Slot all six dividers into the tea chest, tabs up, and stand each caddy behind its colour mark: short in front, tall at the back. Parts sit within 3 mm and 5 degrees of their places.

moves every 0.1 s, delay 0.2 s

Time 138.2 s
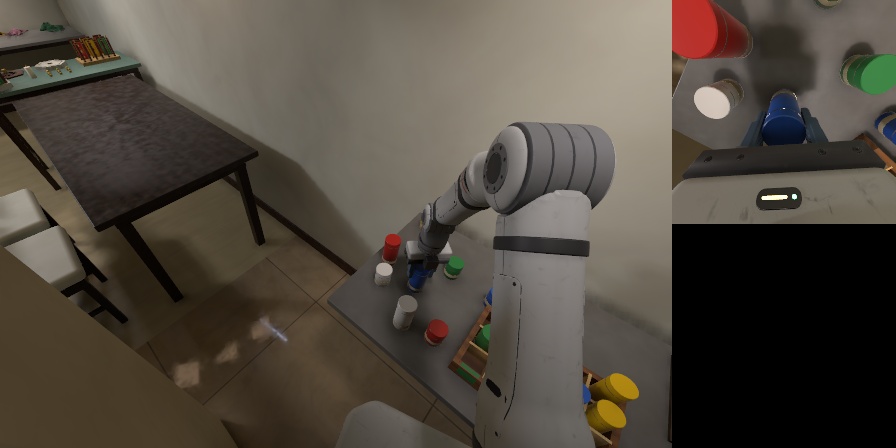C545 R560677373500600501600500504048e555547314

R517459485
R525459478
R532463472
R535468469
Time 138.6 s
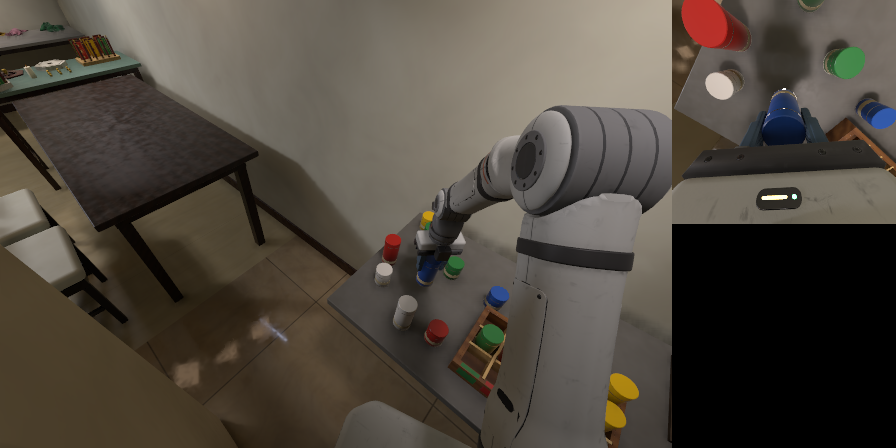C545 R565662369500600502600500504048e556539305

R538473467
R539476466
R540479465
R541481464
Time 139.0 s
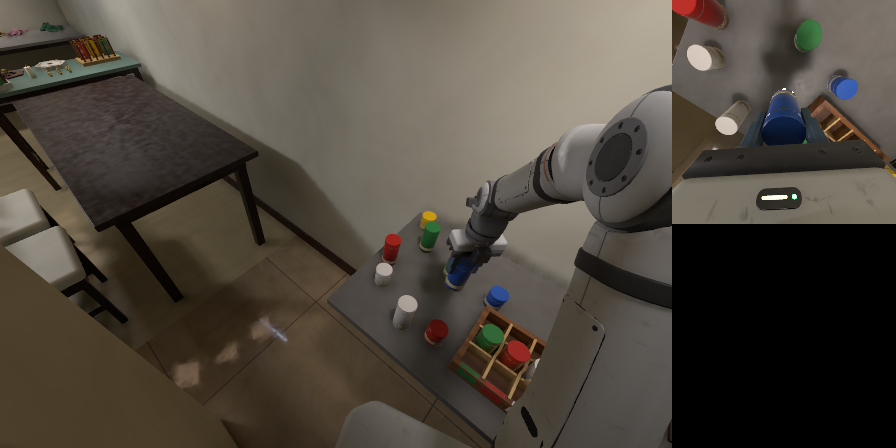C545 R580649356499600502600501504048e561529290

R542484464
R542485464
R542487463
R542488463
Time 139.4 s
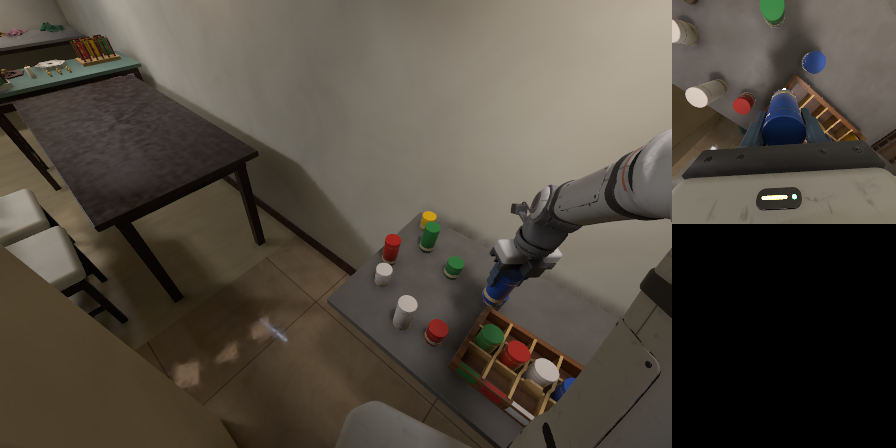C545 R598642341499600502600501504048e565524278

R543491463
R544494463
R544500463
R543506463
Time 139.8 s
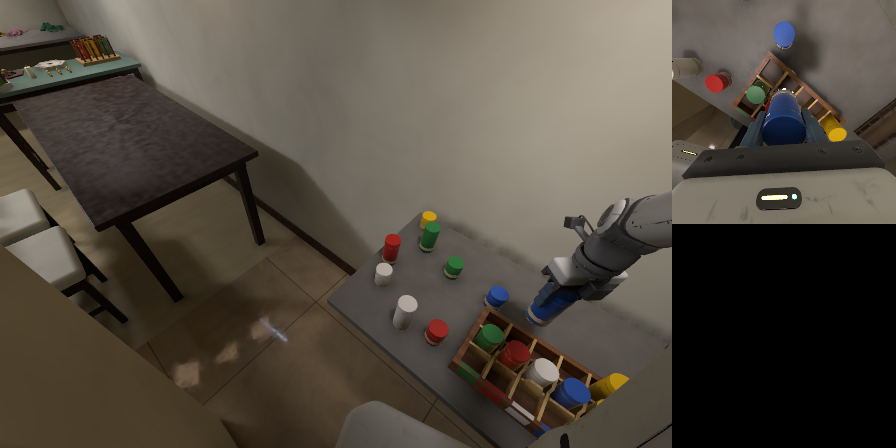C545 R615637326499600502600500504048e568522269

R540517466
R535527471
R525535480
R515536488
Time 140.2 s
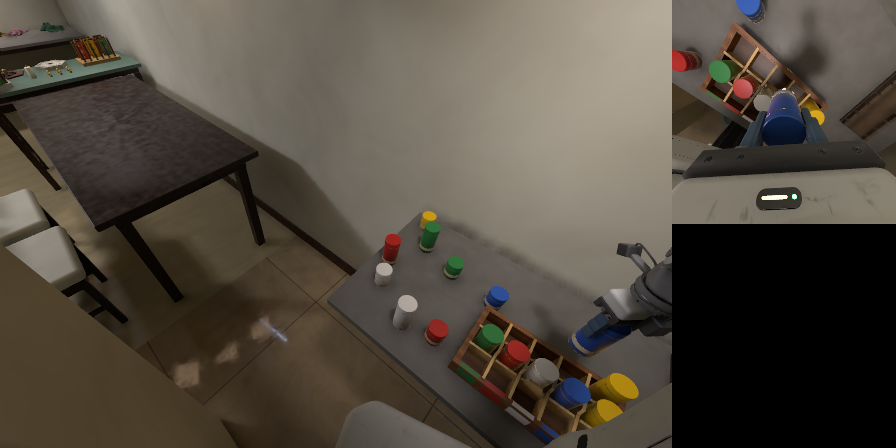C545 R633642311500600502600500504048e575523266

R506529495
R501519498
R500510500
R500504500
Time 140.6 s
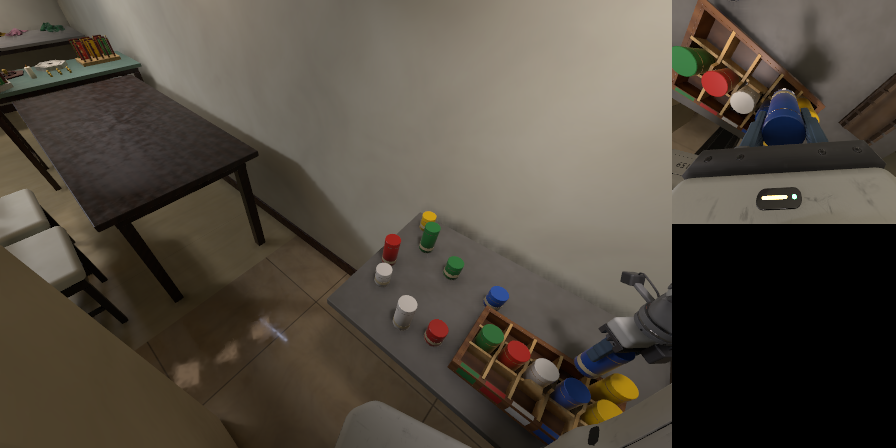C545 R638655306500600501600500504048e585528269

R500501500
hold
R500500500
hold
hold
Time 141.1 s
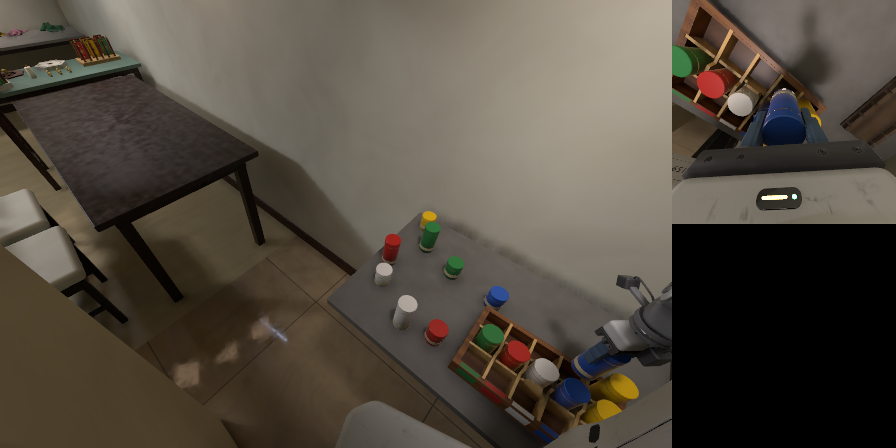C545 R638657306500600501600500504048e587529270

R500504500
R500511500
R500522500
R499530500
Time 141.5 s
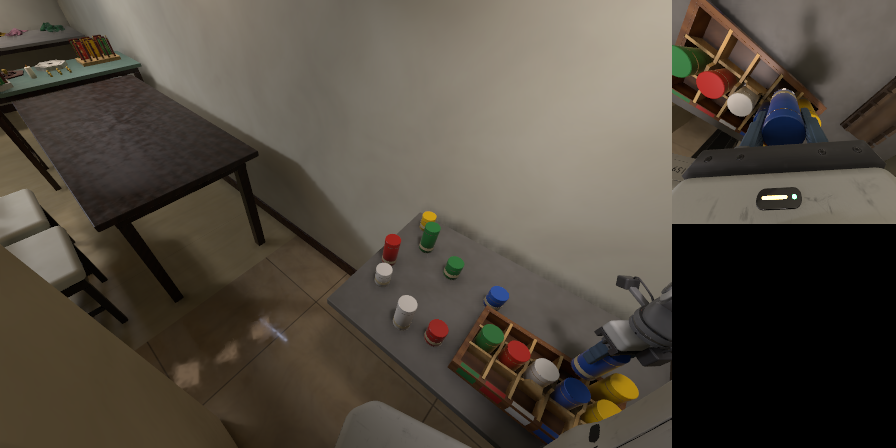C545 R638657306500600501600500504048e588529271

R499534500
R500532500
R500524500
R499515500
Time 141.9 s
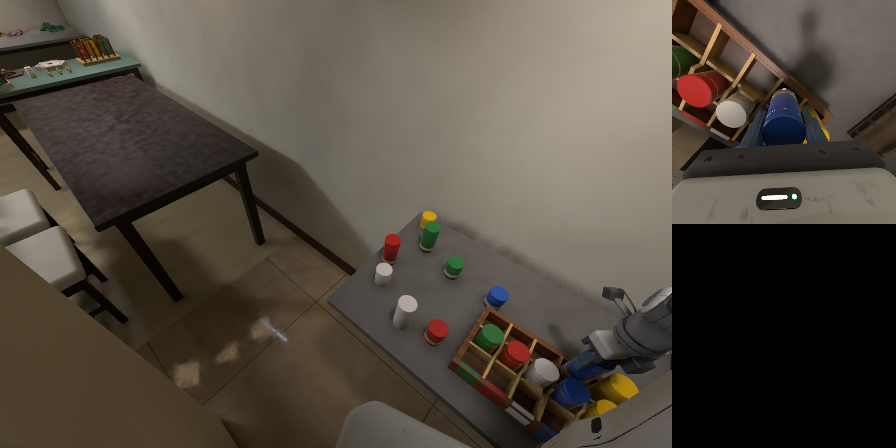C545 R638669306500600501600500504048e594534275

R499508500
R500504499500500500516
hold
hold
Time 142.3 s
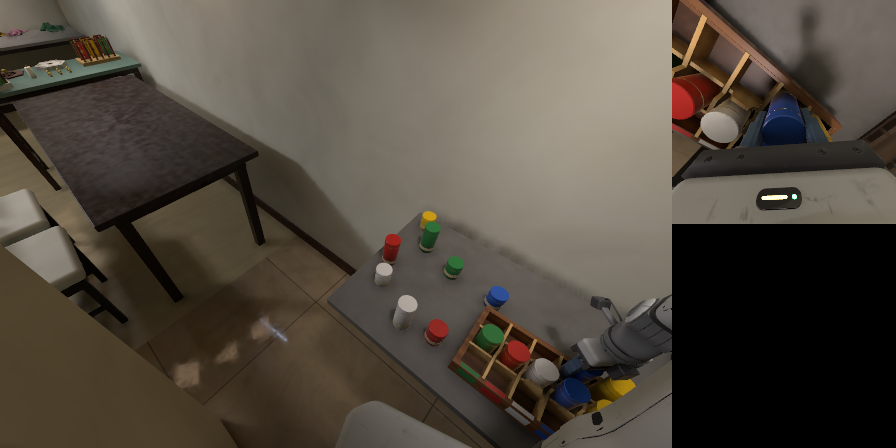C545 R638677306500600501600500504048e599538279

hold
hold
hold
hold
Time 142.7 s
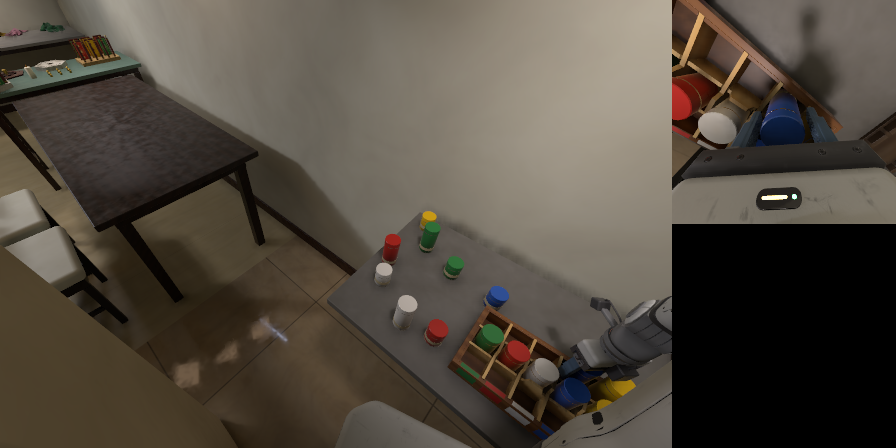C545 R638677306500600501600500504064e599538279

hold
R500494500
R500486500
R499474500
R497465501
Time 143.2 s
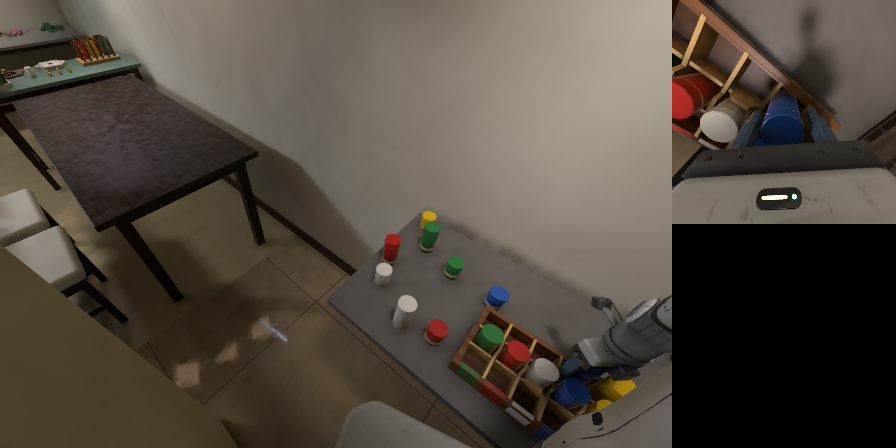C545 R638676306500600501600500504064e599538278

R487465506
R474470511
R460478516
R452483520
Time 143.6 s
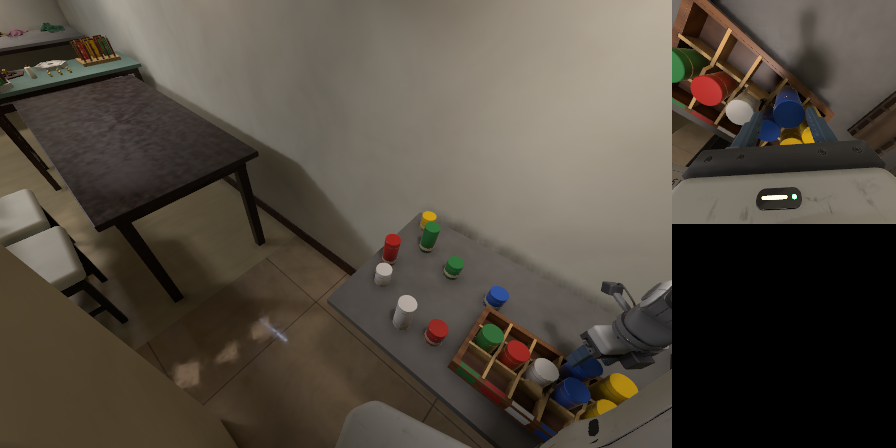C545 R634662308500600501600500504064e590531274

R448488521
R447491522
R446494522
R446496523
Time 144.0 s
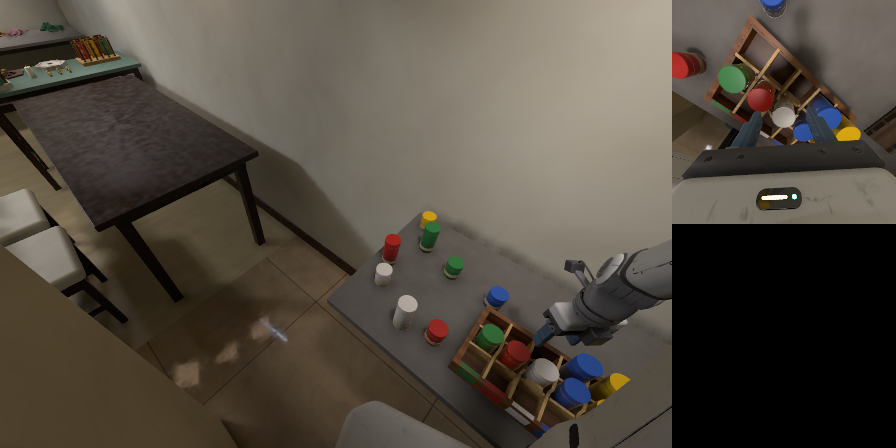C545 R615656316500600501600499504064e576525272

R446497523
R446498522
R446498522
R446499523
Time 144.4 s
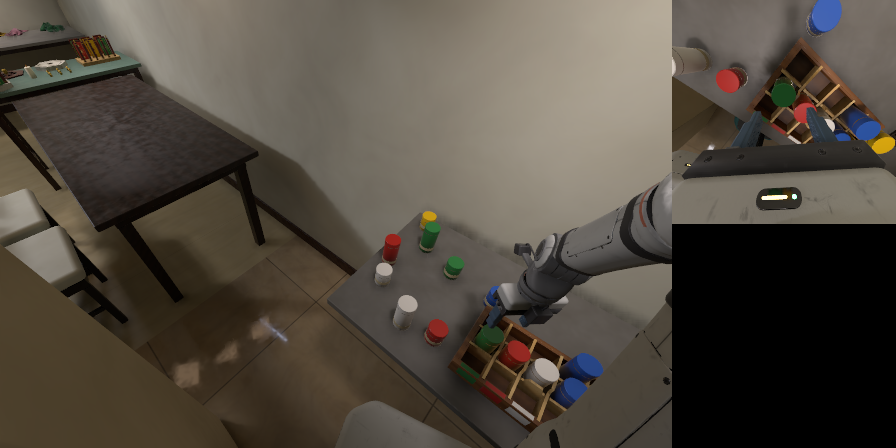C545 R592654325501600501600499504064e565523273

R446501523
R446503523
R446505523
R447509523
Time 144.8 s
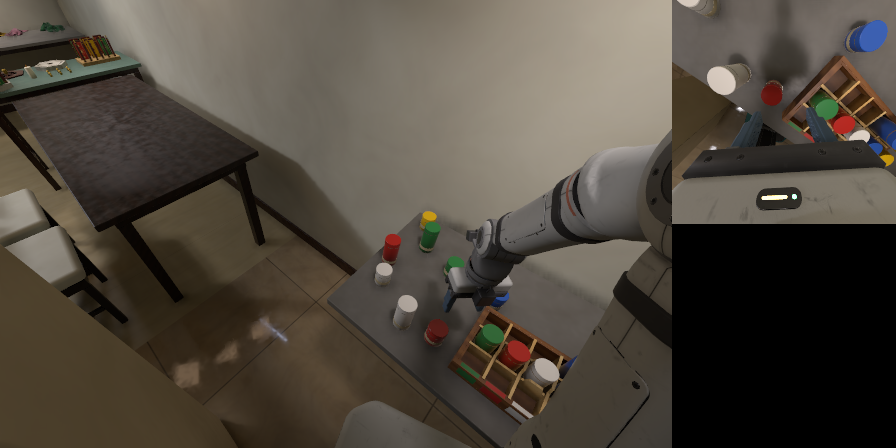C545 R569654334500600501600500504064e557523276

R454515519
R464519515
R480519509
R492516504
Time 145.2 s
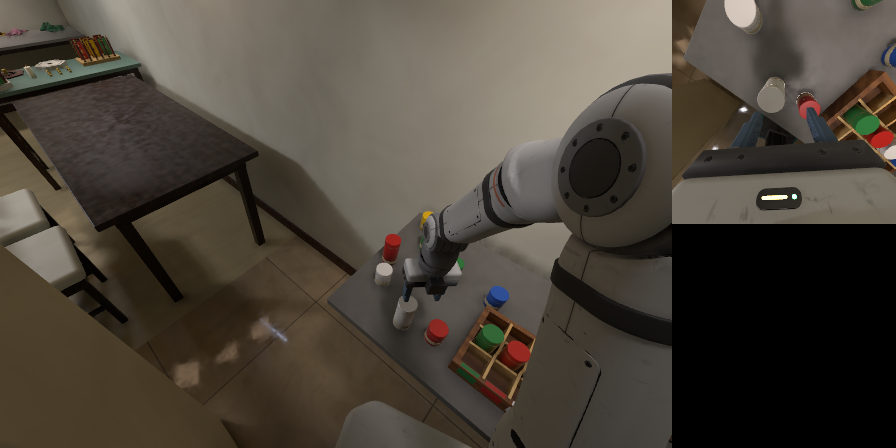C545 R549658342500600501600500504064e549525283

R499510501
R500505500
R500502500
hold
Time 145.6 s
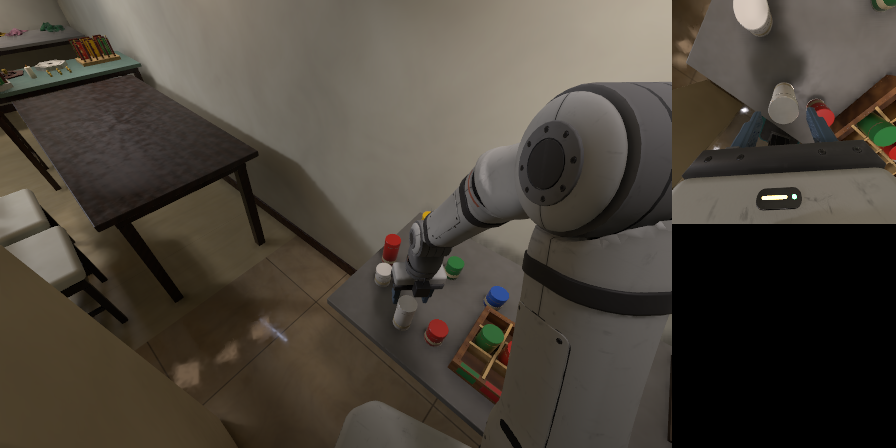C545 R545664344500600501600500504064e547528290

hold
R500506500
R499513500
R499524500
R500530500
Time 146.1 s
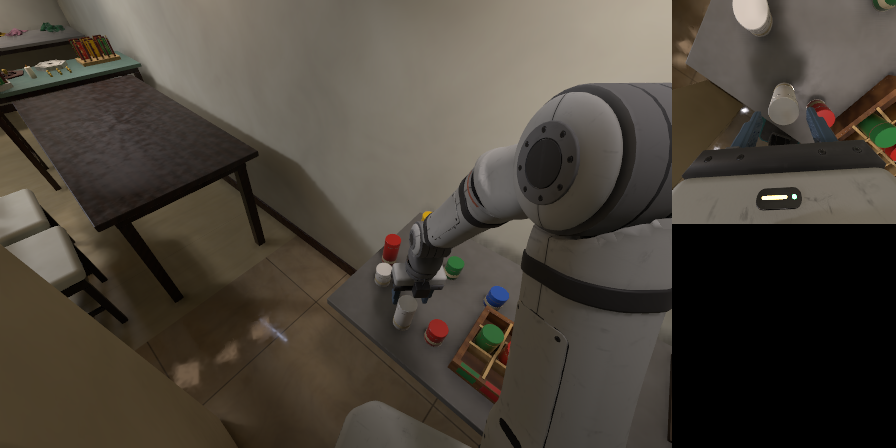C545 R545665344500600501600500504064e547529292

R500527500
R500519500500500500492
R500510499
R500505499
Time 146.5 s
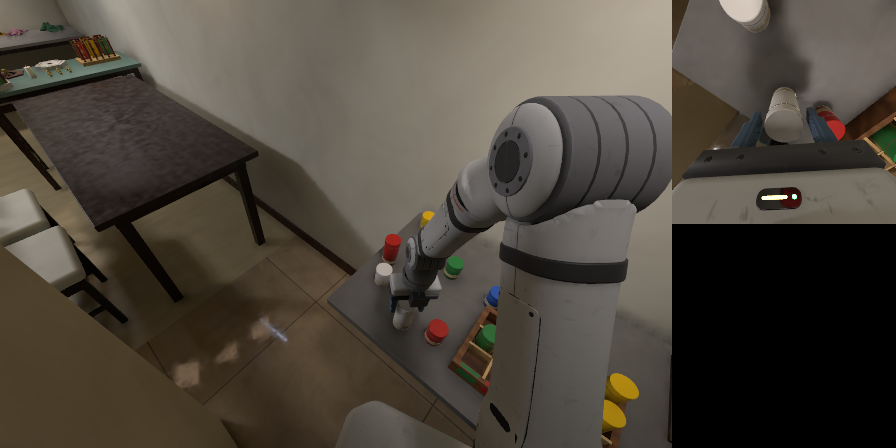C545 R545676344500600501600500504064e546535300

hold
R500500500
R500499500500500500485
hold
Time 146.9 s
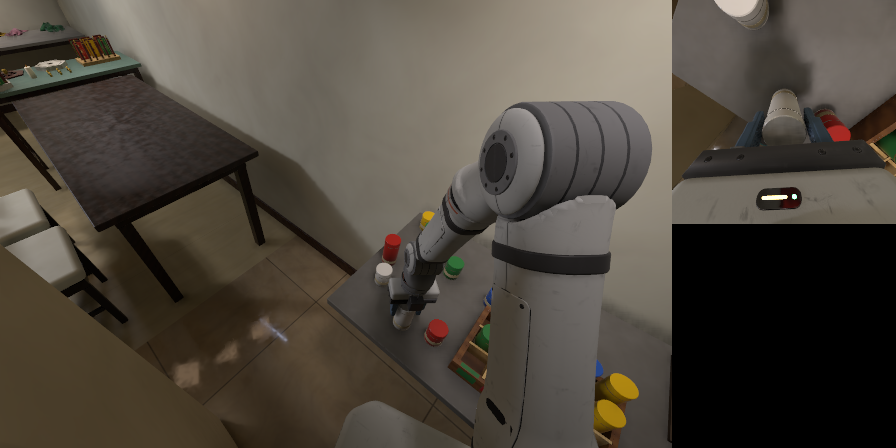C545 R545679344500600501600500504056e546536303

R500500500
hold
R500499500500500500492
R500494500
R500487500
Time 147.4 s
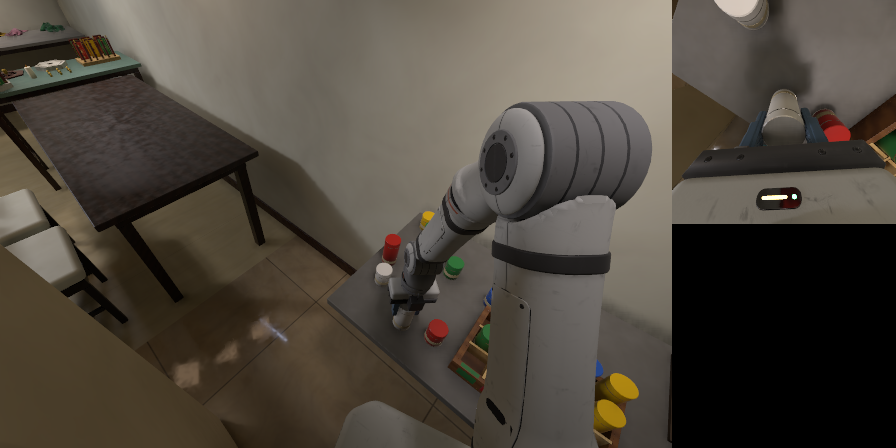C545 R545679344500600501600500504048e546536303

R501474499
R503462499
R508452497
R514448495
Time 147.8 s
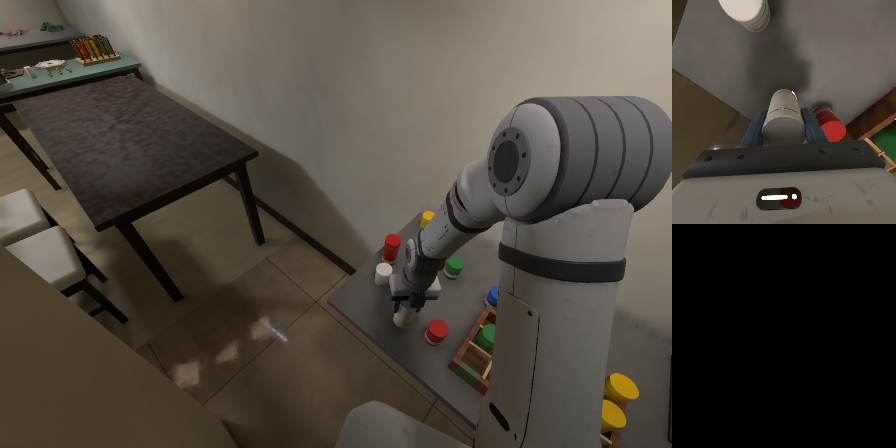C545 R545673344500600501600500504048e547533298

R524450492
R532456490
R541467487
R548477484
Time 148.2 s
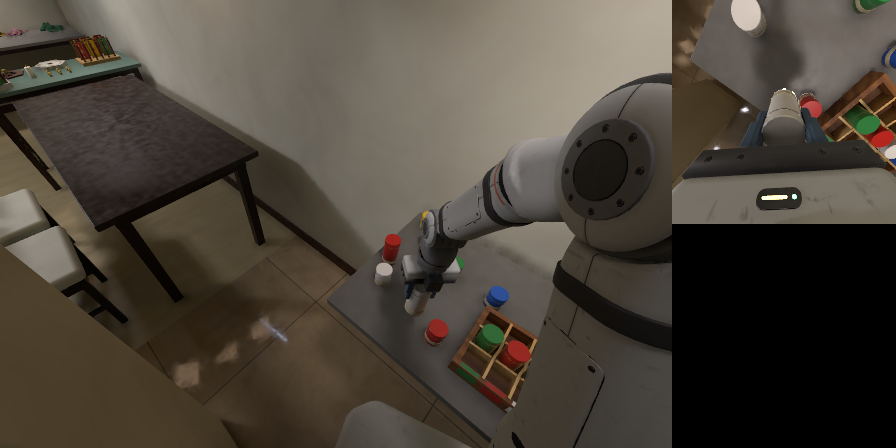C545 R551653342499600501600501504048e549524280

R552486482
R554491482
R554495482
R555496482
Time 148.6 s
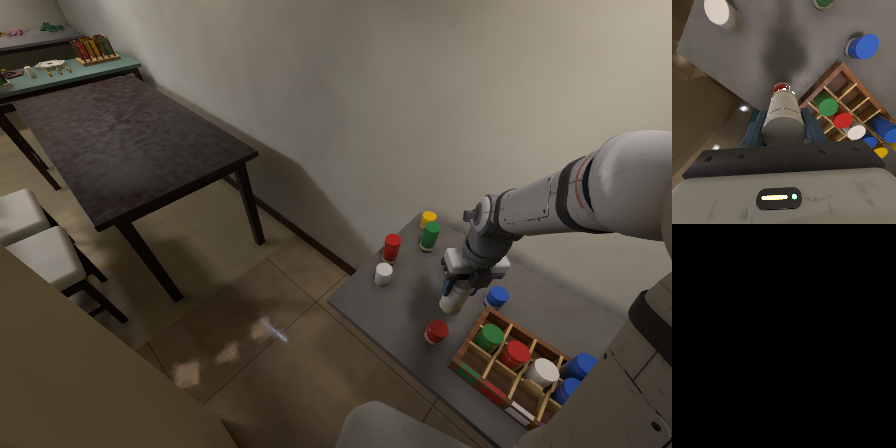C545 R570642336499600501600501504048e554520268

R555496481
R555495481
R555497481
R555500482
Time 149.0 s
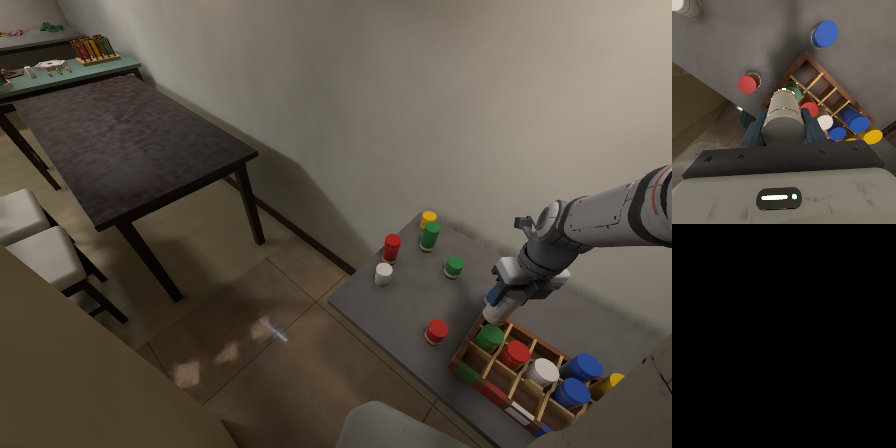C545 R593639328499600501600501504048e560520265

R553507482
R549515484
R538525487
R525531492
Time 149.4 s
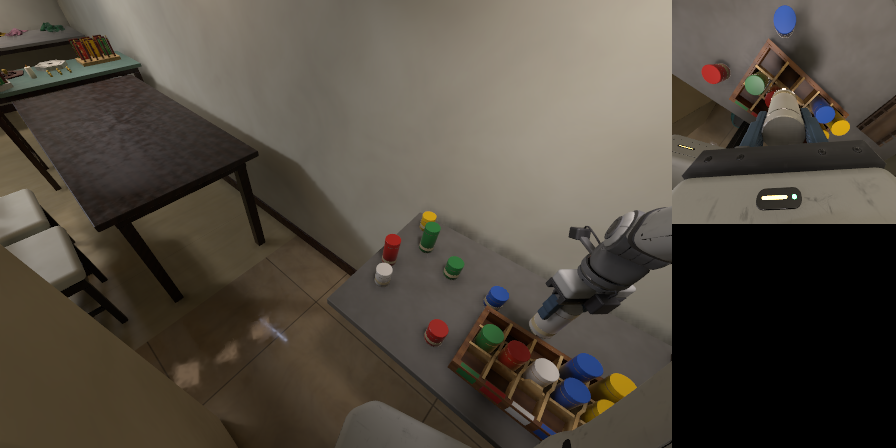C545 R615639320499600501600501504048e568521266

R512527496
R504518499
R500510499
R500505500
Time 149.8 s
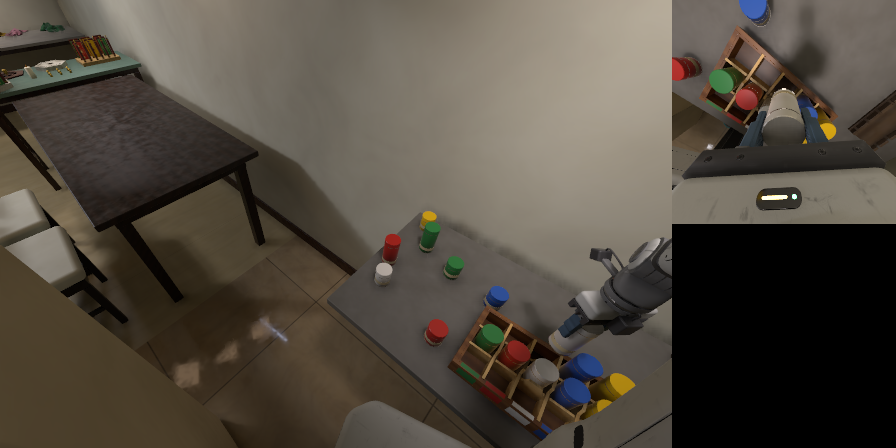C545 R627650316500600501600500504048e578526271

hold
hold
hold
R500506500
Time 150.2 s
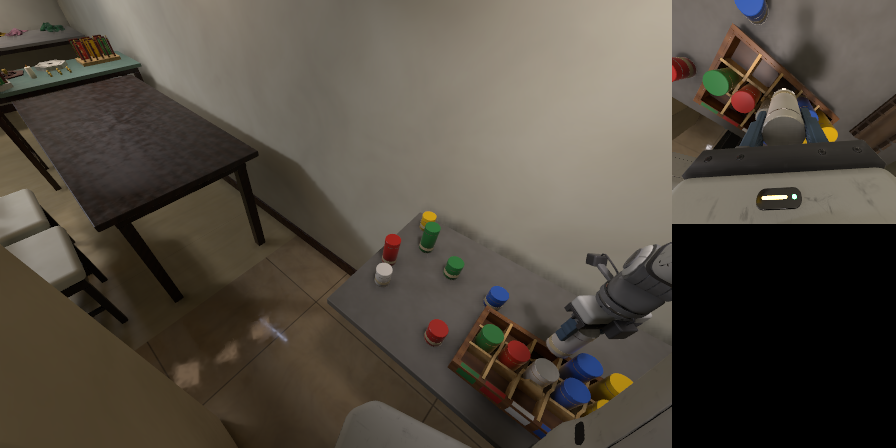C545 R627653316500600501600500504048e580527273

R500514500
R500526500
R500534500
R500539500
R500538500
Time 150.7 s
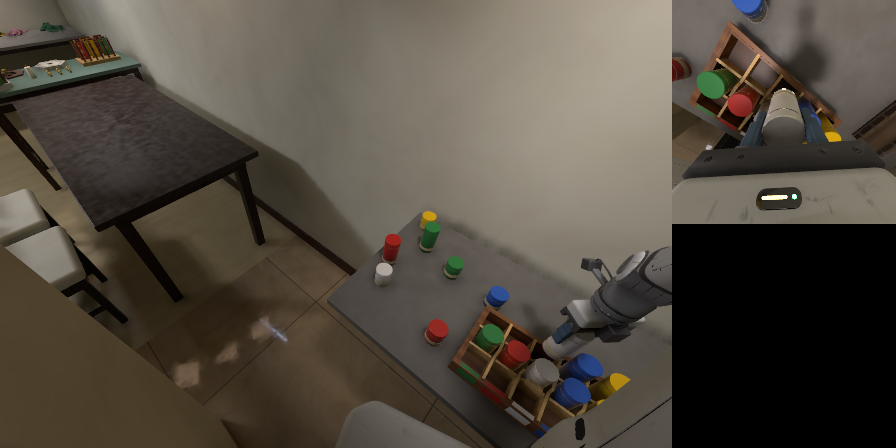C545 R627659317500600501600500504048e583529276

R499530499
R499520499
R500510500
R500505500500500500516
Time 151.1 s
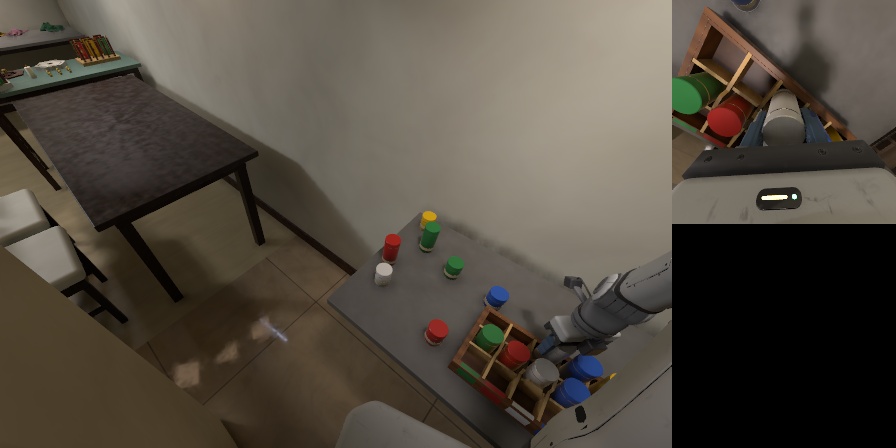C545 R627674316500600501600500504048e591536283

hold
hold
hold
hold
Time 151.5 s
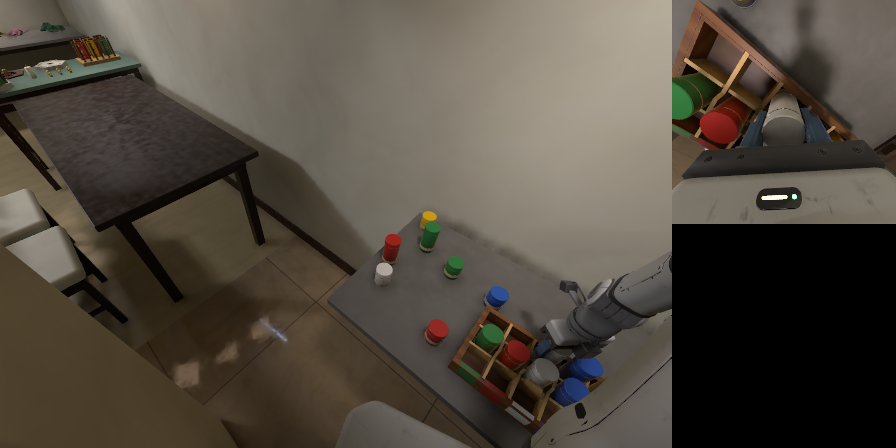C545 R627677317500600501600500504051e593538285

hold
hold
hold
R500494500
R500487500
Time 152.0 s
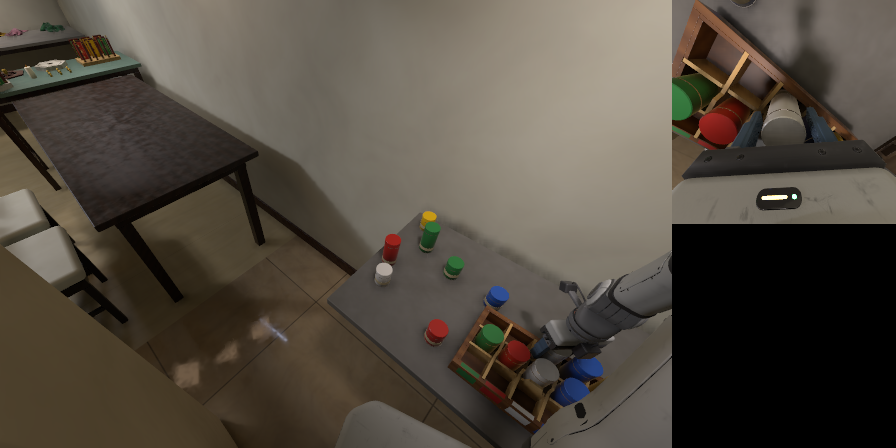C545 R627677317500600501600500504064e593538285

R500476500
R499468501
R492466508500499500500
R483471517500497500500
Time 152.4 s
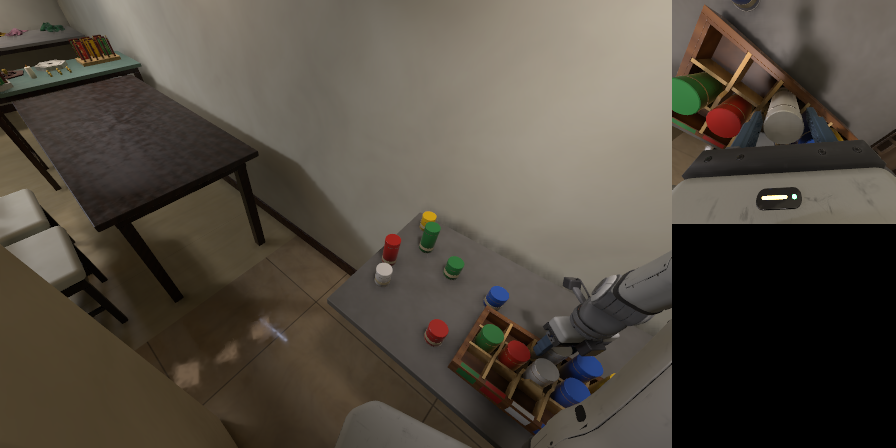C545 R627672316500600501600500504064e590535282

R473478528500495500500
R466483535500494500500
R462488538500493500500
R460491539500493500500
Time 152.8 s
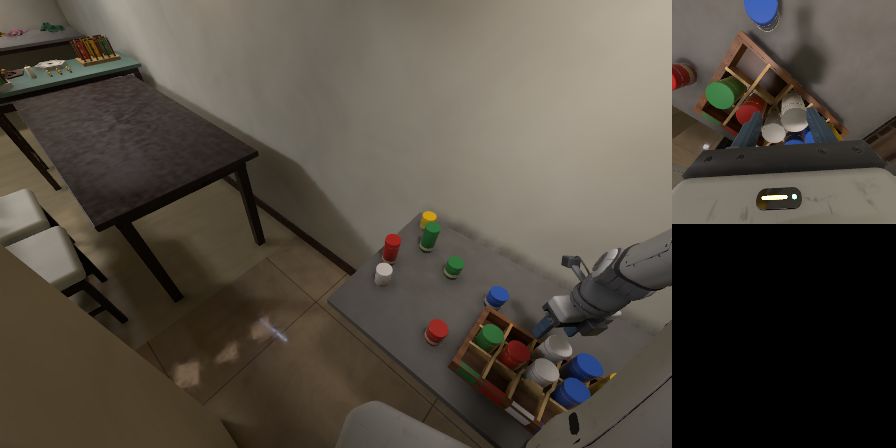C545 R621660323500600501600500508064e581529279

R460494539500493501500
R461495540500493501500
R461496539500493501500
R460496539501493500500
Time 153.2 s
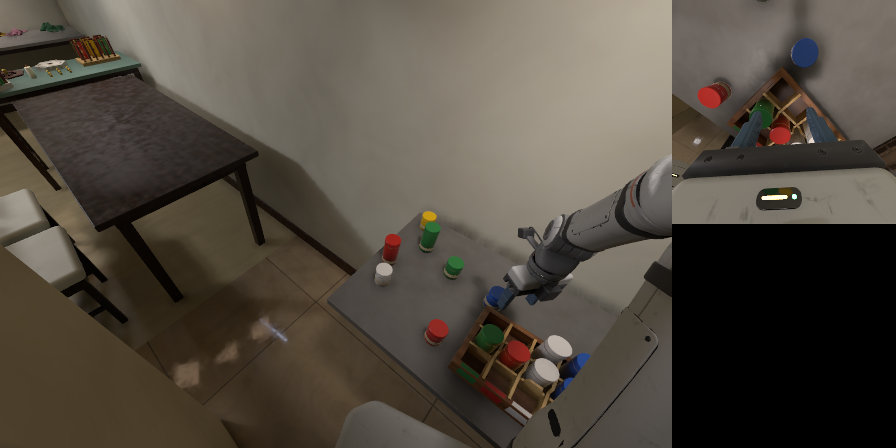C545 R604655339500600501598500518064e572529284

R460497540501493500500
R461498540500492501500
R461499540500492501500
R461499539501493500500
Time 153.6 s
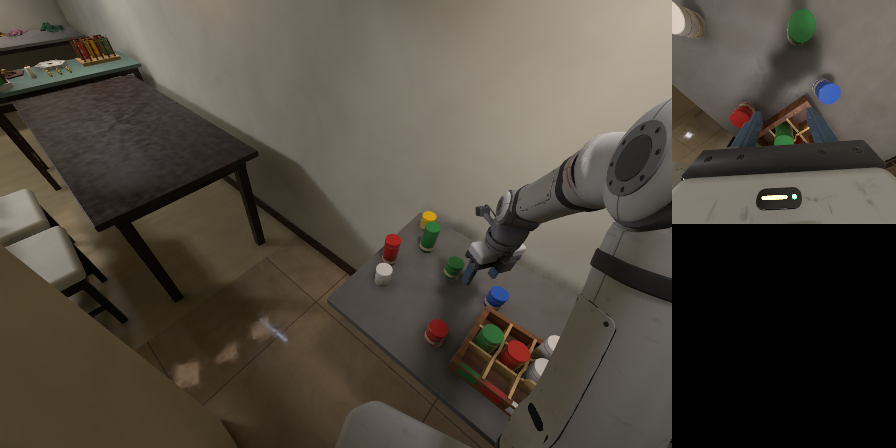C545 R587654356500600501596499528064e565531292

R460499539501493500500
R461500539500493501500
R461502539500493501500
R461504539501493500500
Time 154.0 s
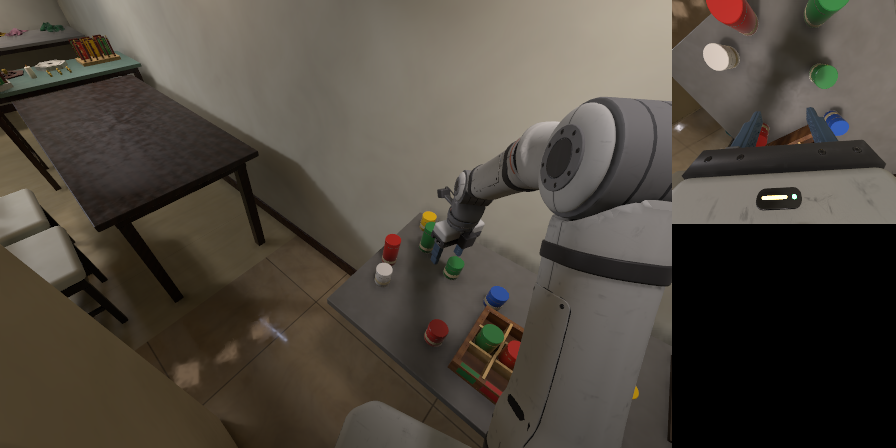C545 R570653372500600501593499538064e558536301

R461506539501493500500
R462509537500493501500
R469515532500494501500
R476518524501496500500
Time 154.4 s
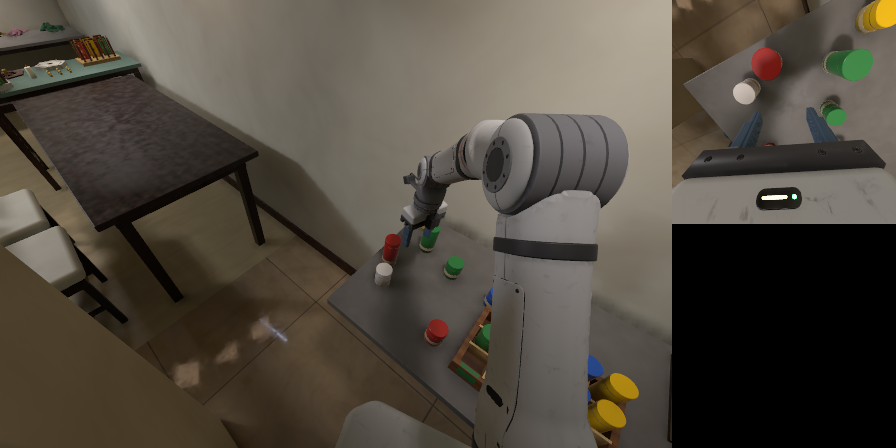C545 R554654389500600501588500547064e551543312

R487517513501498500500
R495513505
R500509500
R500504500
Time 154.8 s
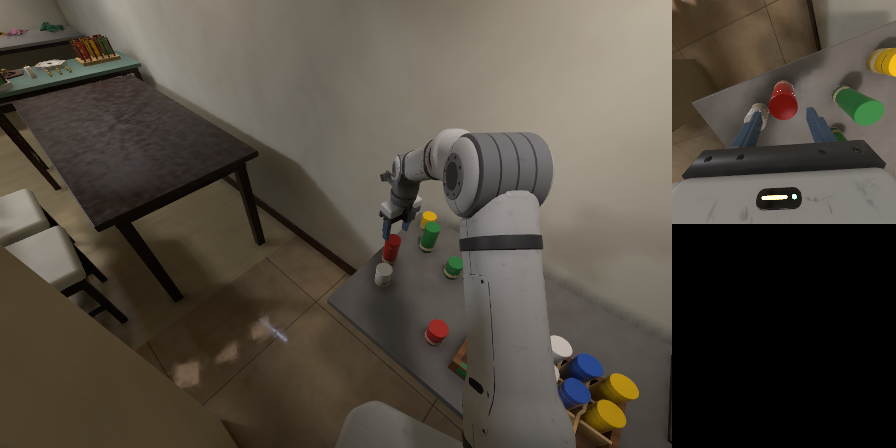C545 R543661399500600500585500553064e546552320

hold
hold
R500506499
R500513499
